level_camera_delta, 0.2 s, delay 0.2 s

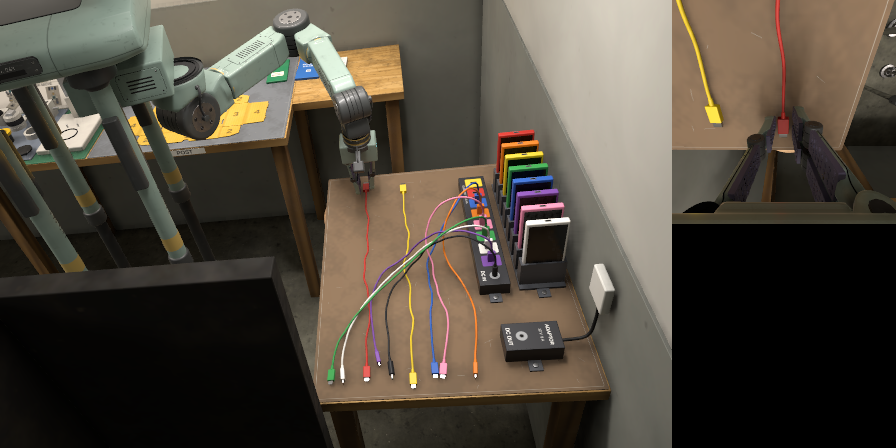R -56 870 1127, 1 99 15, -100 0 4, 21. Base. Camera 1665, -10 66 75, 99 15 0

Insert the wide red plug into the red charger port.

R500512499 B500500500
